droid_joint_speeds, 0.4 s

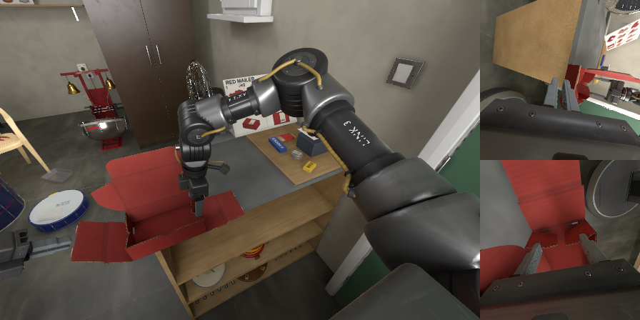R joints 108 13 -118 94 -57 17 83, 547 -88 935, 0 14 -99, -100 3 0, 74. L joints 81 62 -96 101 -28 18 -37, 571 259 931, 32 -75 -58, -1 -61 79, 10. Torso joints 710. Base. Camera 127 -37 1419, 71 -35 -62, -44 -90 0

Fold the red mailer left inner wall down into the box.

[0.00, 0.00, 0.00, 0.00, 0.00, 0.00, 0.00, 0.33, -0.01, -0.01, 0.00, -0.02, 0.01, 0.01, -0.01, 0.91, -0.001, 0.000, 0.000, 0.000]
